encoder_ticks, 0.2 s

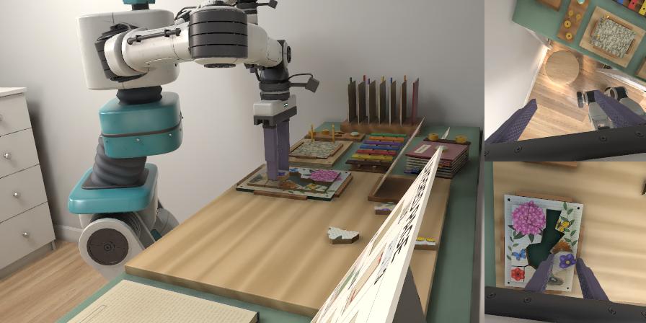R joints 100 56 -107 126 -90 81 103, 359 -222 870, -1 -1 -100, -56 -83 2, 50. L joints 111 69 -84 114 -72 110 -132, 370 328 1053, 0 0 -100, 0 -100 0, 128. Torso joints 330. Base. Camera 208 -1203 1203, 7 95 -30, 99 -9 -7
3187,2684,831,3479,1023,2965,3224,50,3314,2836,1091,3343,1229,3301,548,128,330,0,0,2048

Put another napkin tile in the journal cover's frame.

3177,2578,848,3401,1041,2954,3118,40,3317,2834,1093,3340,1233,3305,549,128,328,0,0,2048
